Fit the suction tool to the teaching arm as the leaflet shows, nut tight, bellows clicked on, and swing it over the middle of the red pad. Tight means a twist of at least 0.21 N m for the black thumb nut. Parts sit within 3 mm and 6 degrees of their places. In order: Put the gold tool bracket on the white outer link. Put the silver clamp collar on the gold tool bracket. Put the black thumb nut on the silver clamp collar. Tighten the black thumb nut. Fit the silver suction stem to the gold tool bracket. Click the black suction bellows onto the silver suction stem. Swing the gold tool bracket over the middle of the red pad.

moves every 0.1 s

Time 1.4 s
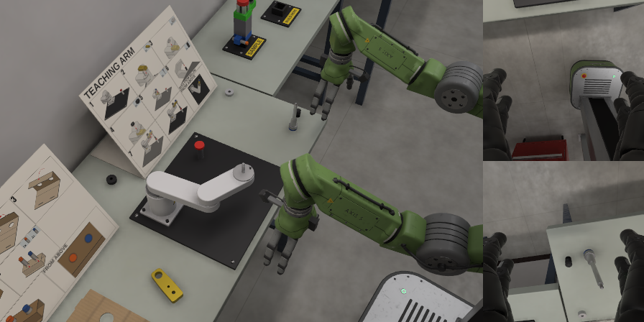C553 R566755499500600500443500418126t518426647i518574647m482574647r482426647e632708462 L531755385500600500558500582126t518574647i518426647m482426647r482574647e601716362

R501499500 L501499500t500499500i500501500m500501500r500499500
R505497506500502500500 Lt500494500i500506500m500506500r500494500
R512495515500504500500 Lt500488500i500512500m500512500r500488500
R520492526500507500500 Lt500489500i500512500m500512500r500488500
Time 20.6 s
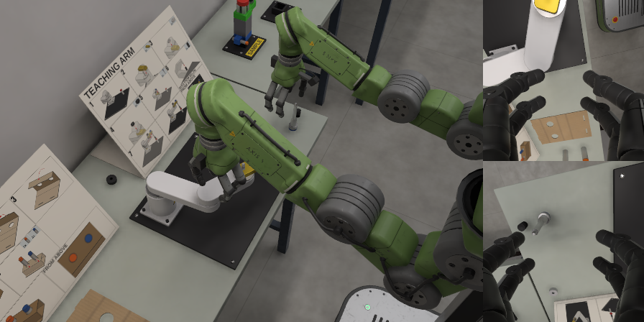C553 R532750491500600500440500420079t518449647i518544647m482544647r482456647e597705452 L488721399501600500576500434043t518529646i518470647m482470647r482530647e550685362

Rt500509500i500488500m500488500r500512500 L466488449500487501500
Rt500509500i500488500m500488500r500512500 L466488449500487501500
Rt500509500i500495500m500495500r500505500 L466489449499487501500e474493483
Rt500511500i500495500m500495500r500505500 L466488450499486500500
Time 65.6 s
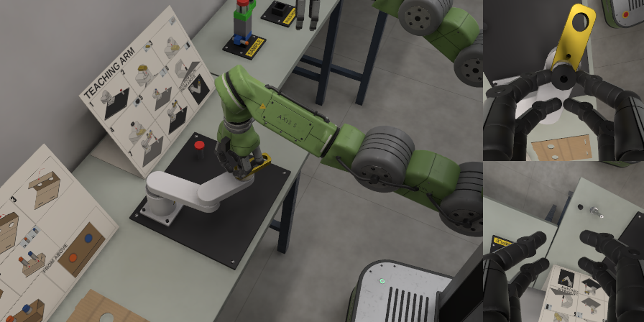C553 R545709527499600499496499400037t518473646i518527647m482526646r482474647e607670486 L500734423501600500569499428022t518519647i518481647m482490644r482508643e569682388

L496499507501559500500i500509497
L498499507501559501500m500497501r500503501
L500499508501558501500t500494498i500507498m500497501r500503501
L502499508500558500500
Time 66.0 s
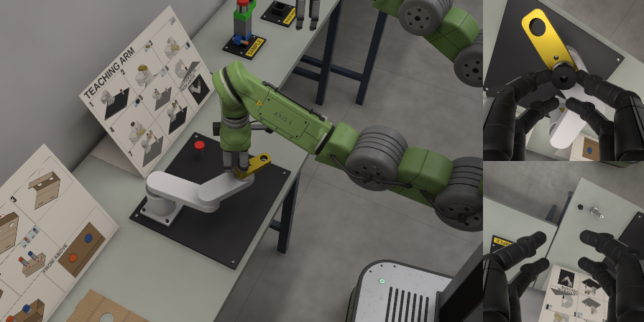C553 R545709527499600499496499400037t518473646i518527647m482526646r482474647e607670486 L499734426500600500491500400023t518519647i518481647m482487645r482511645e567684390

L504499507500559500500
L506499507500559500500t500493498i500509498m500501500r500499500
L507499506500559500500i500509497
L508499504501559500500m500502499r500498499
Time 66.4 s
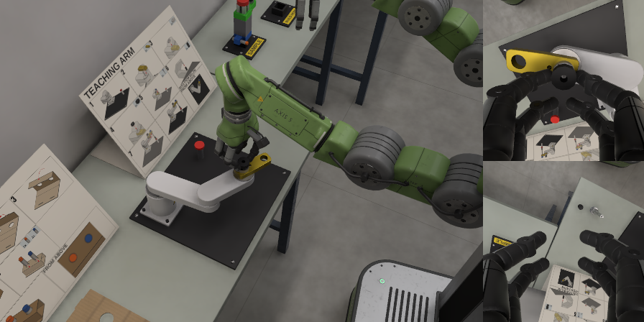C553 R545709527499600499496499400037t518473646i518527647m482526646r482474647e607670486 L501734429500600500419500442023t519519647i518480647m482488645r482511645e567687392

L510499503501559500500m500500499r500500499
L510499501500558500500t500494498i501507497m500498500r500502500
L510499499500558500500t500495498i501506498r500503501
L510499497500559500500t500494498i501508498m500499501r500501501
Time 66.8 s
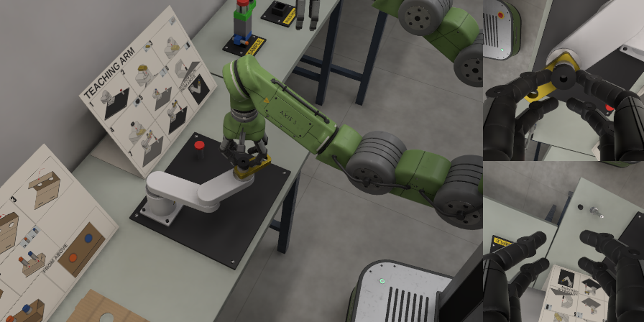C553 R545709527499600499496499400037t518473646i518527647m482526646r482474647e607670486 L504734430500600500403500523023t519519647i518480647m482486644r482512645e569691393

L510499495500559500500t500492497i501511496m500503499r500497499
L509499493500558500500t500491497i501514495m500505498r500494498
L507499492500554500500i501513495r500495498
L504499494500535500500i501512496r500498499
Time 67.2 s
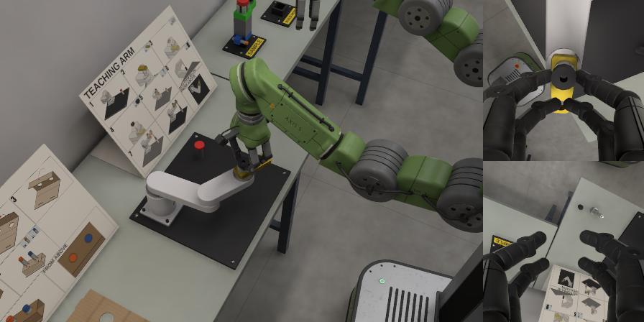C553 R545709527499600499496499400037t518473646i518527647m482526646r482474647e607670486 L507734428500600500448500585022t519519647i518481647m482490643r482507643e571696391

L502499497500514500500t499492497i501511496m500500501r500501500
Li501510497m500498501r500502501
Lt500493498i501509497r500503501
Lt500495499i501507498r500502501
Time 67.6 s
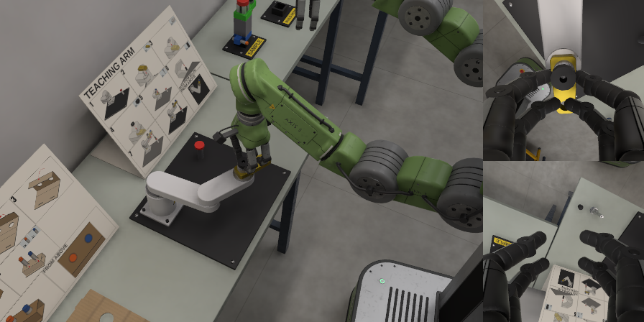C553 R545709527499600499496499400037t518473646i518527647m482526646r482474647e607670486 L507734428500600500453500588023t518519647i518480647m482489644r482509644e571696391

L501499499500498500500t500498500i500503500m500501500r500499500
L501499499500496500500t500501500i500500499m500501500r500499499
L501499500500489500500t500501500i500499500m500499500r500500499
L500499501500479500500t500502500i500499500m500498500r500502500
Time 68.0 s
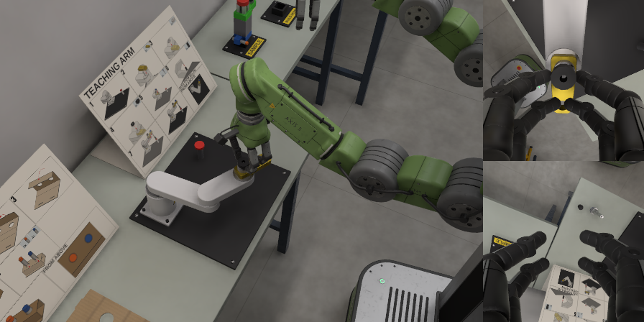C553 R545709527499600499496499400037t518473646i518527647m482526646r482474647e607670486 L507734428500600500443500582026t518520647i518479647m482489644r482509643e571695391

L497499502500462500500t500502499i500498500m500497500r500503500
L495499503500448500500t500505499i500496500m500493501r500508501
L493499503500442500500m500491501r500510502
L492499502500440501500t500502500i500498500m500491502r500510503
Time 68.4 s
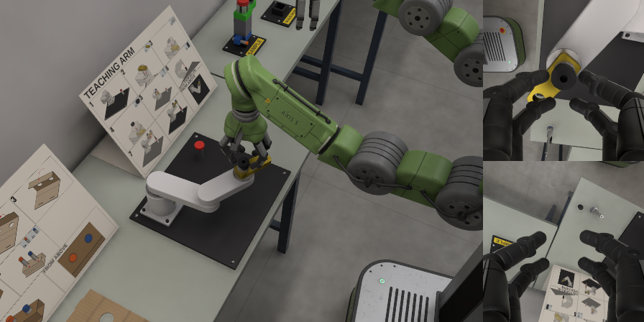C553 R545709527499600499496499400037t518473646i518527647m482526646r482474647e607670486 L504734430501600500402501522034t518525647i518475647m482482645r482517644e569691392

L492499499500440501500i500500499r500507502
L493499497500440500500t500499500m500496501r500505501
L493498495501440500500i500501500m500498501r500503501
L494499493500440501500
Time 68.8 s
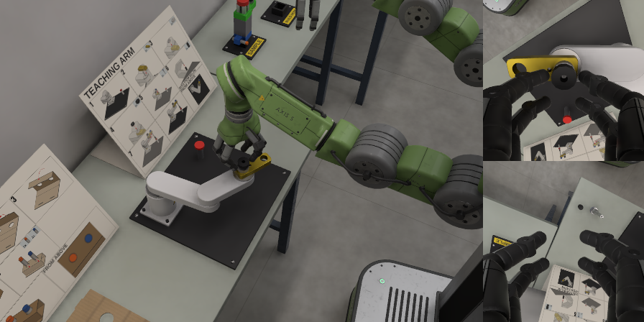C553 R545709527499600499496499400037t518473646i518527647m482526646r482474647e607670486 L501734429501600500421500439033t518524647i518476646m482477646r482523646e567685392

L495499492500440501500
L497499491500440500500e498491497
L499499490500440500500e497495496
L500499490500440500500
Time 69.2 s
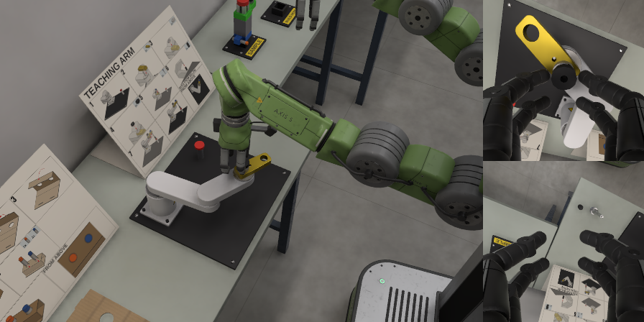C553 R545709527499600499496499400037t518473646i518527647m482526646r482474647e607669486 L499734426500600500496500400032t518524647i518476647m482476647r482524647e567682390

L502500490500440500500
L504499490500440500500
L506499491500440500500
L508499492500440500500e506498495
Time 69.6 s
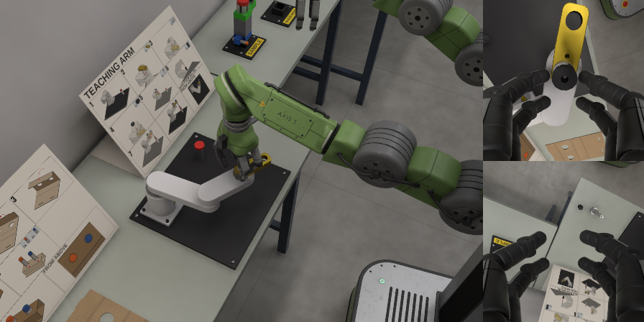C553 R545709527499600499496499400037t518473646i518527647m482526646r482474647e607670486 L500734423500600500574500433032t518524647i518476647m482476647r482524647e569678388

L509500493500440500500e505503496
L510500495500439500500e505505497
Re498501501 L510499498500439500500e506500498
L510499499500444500500e504502500
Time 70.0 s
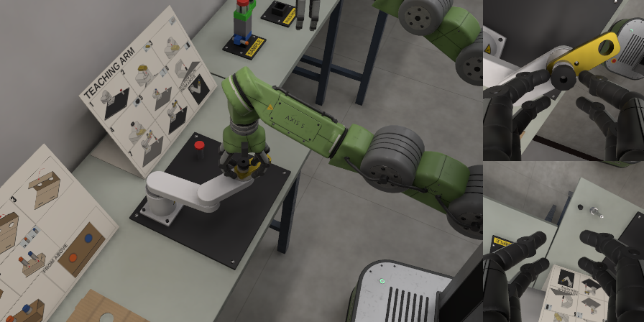C553 R545708527499600499496499400037t518473646i518527647m482526646r482474647e607670486 L504734421500600500599500514032t518524647i518476647m482476647r482524647e572680386

L506499499500464500500
L503500499500486500500
hold
hold
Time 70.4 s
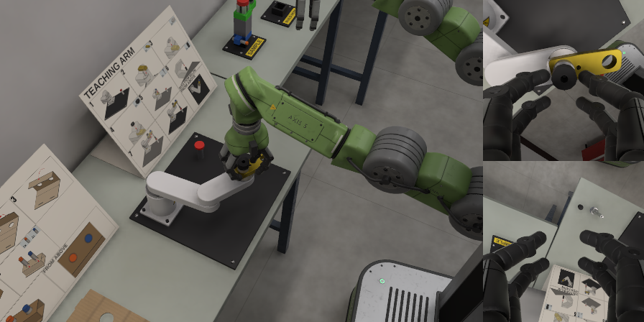C553 R545709527499600499496499400037t518473646i518527647m482526646r482474647e607670486 L505734422500600500594500535032t518524647i518476647m482476647r482524647e574680386

L501499499500502500500t500497500i500503500m500503500r500497500
L501499499500503500500t500495500i500505500m500505500r500495500
L501499499500504500500t500495500i500505500m500505500r500495500
L501499498500507500500t500495500i500505500m500504500r500495500
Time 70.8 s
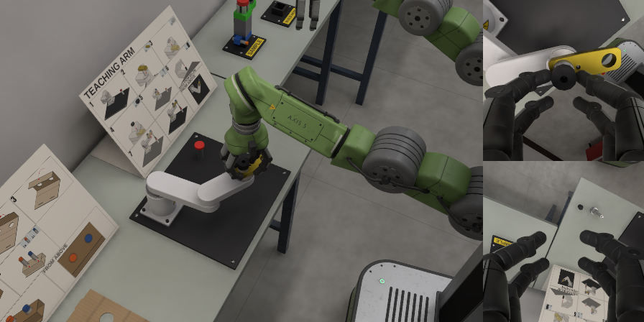C553 R545709527499600499496499400037t518473646i518527647m482526646r482474647e607670486 L505734422500600500595500530026t518520647i518479647m482481647r482520647e573680386

L499499498500514500500t500489496i500518494m500516494r500484494
L498500498500523500500t500478490i500533483m500530484r500470484
L495500499500538500500t500476488i500536480m500530483r500470483
L493499500500552500500t500482492i500529486m500513493r500487493
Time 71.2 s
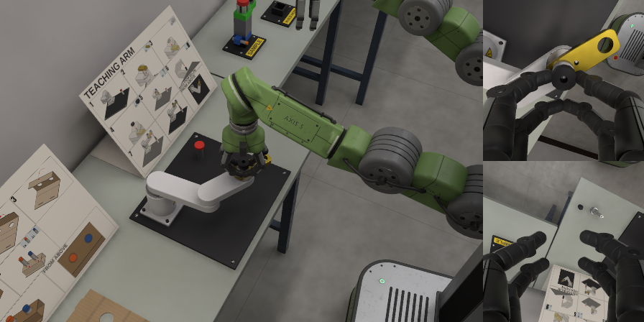C553 R545709527499600499496499400037t518473646i518527647m482526646r482474647e607670486 L503734421500600500599500488021t518518646i518481646m482495641r482505641e572681387

L493499501501559500500t500485493i500524489m500509496r500491496
L493499503501560500500t500486494i500522490m500506497r500494497
L495499505500560500500t500487495i500520492m500505498r500495498
L496499506500561501500t500487495i500519492
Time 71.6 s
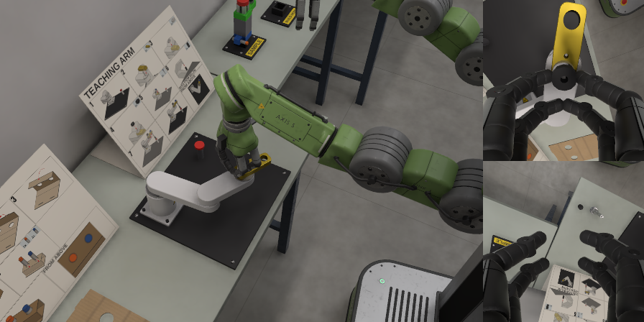C553 R545709527499600499496499400037t518473646i518527647m482526646r482474647e607670486 L500734424501600500554499416022t518519646i518481646m482494641r482506641e568683388

L498499507500561500500i500520492
L500499508500560500500m500506497r500494497
L502499508501560500500
L504499507501561500500
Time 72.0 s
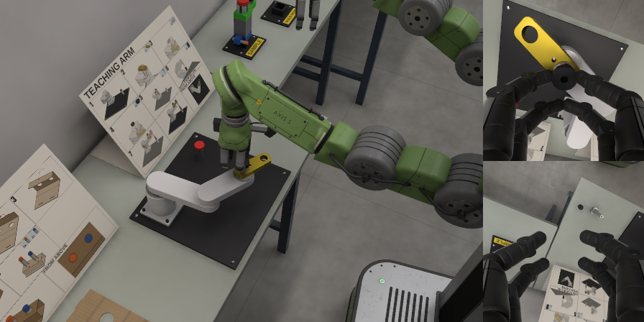C553 R545709527499600499496499400037t518473646i518527647m482526646r482474647e607670486 L499734427501600500471500404022t518519646i518481646m482494641r482506641e566685391

L506499507501561500500
L507499506500561500500
L508499504500560500500
L510499503500560500500
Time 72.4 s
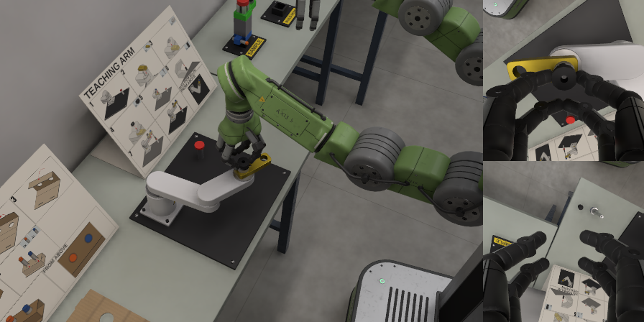C553 R545709527499600499496499400037t518473646i518527647m482526646r482474647e607670486 L502734430501600500408500462022t518519646i518481646m482494641r482506641e567688392

L510499501501560500500
L510499499501561500500
L510499496500561500500
L509499495500560500500
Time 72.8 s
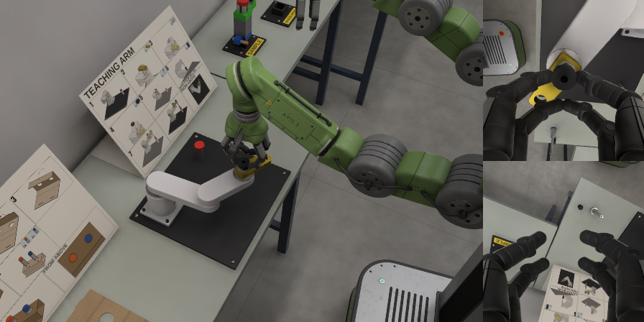C553 R545709527499600499496499400037t518473646i518527647m482526646r482474647e607670486 L505734430500600500412500547022t519519646i518481646m482494641r482506641e570693392

L508499493500560500500
L507499492500556500500
L504499495500536500500
L502499497
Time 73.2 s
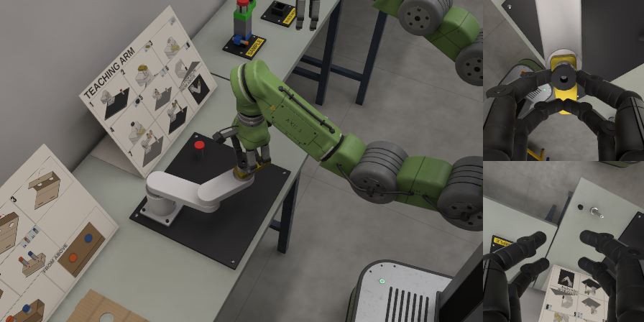C553 R545709527499600499496499400037t518473646i518527647m482526646r482474647e607670486 L507734428500600500457500590022t518519646i518481646m482494641r482506641e571696391

L502499499500502500500
hold
Lt500490496i500516494m500505498r500495498
L501499499500499500500t500497499i500506498m500502499r500498499
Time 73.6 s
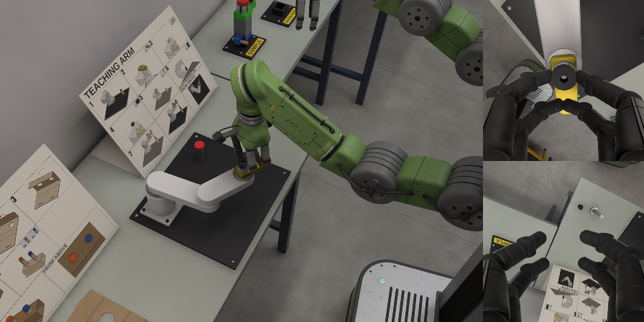C553 R545709527499600499496499400037t518473646i518527647m482526646r482474647e607670486 L507734428500600500457500590022t519519646i518481646m482494641r482506642e571696391

L501499499500497500500t500501500i500499500m500499500r500501500
L501499501500489500500t500501500i500499500m500499500r500501500
L500499502500478500500t500502500i500499500m500498500r500502500
L497499503500462500500t500502500i500498500m500498500r500502500
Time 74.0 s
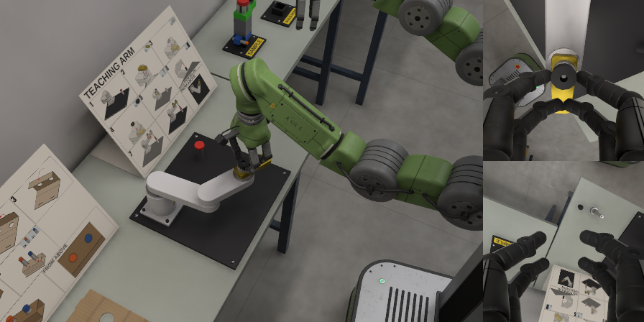C553 R545709527499600499496499400037t518473646i518527647m482526646r482474647e607670486 L507734429500600500438500578027t518521646i518479647m482492642r482508642e571695391

L495499504500448500500t500503500i500497500m500497500r500503500
L493498503500441500500t500501500
L493499501500439500500
L492499499500439501500m500492503r500508503
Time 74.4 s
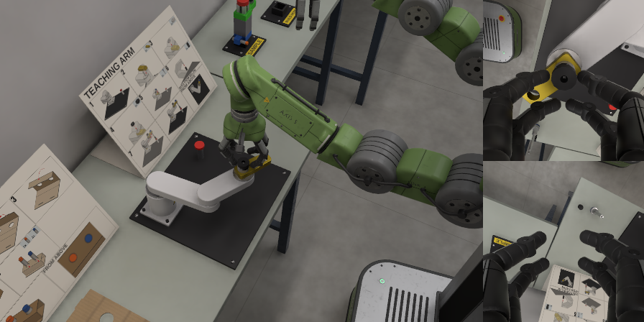C553 R545709527499600499496499400037t518473646i518527647m482526646r482474647e607670486 L504734430501600500400501505031t518523646i518476647m482490642r482511642e569690392

L492499498500439501500m500490504r500510504
L493499496500439501500t500501501m500489504r500510504
L494499494501439500500t500501500r500507502
L495499492501440500500m500496501
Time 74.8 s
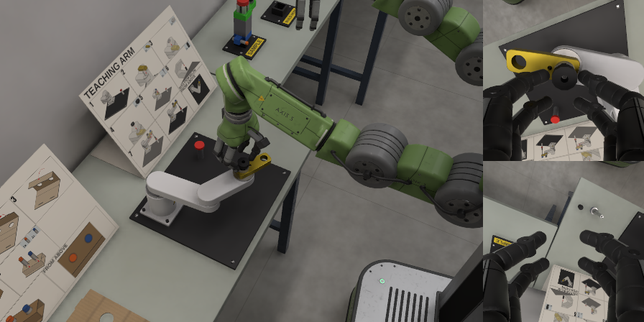C553 R545709527499600499496499400037t518473646i518527647m482526646r482474647e607670486 L500734429501600500433500426032t518524647i518476647m482478646r482522646e567684392

L496499491500440500500m500497501
L498499490500439500500m500498500r500502500
L500499489500439500500e499496495
L502499489500439500500
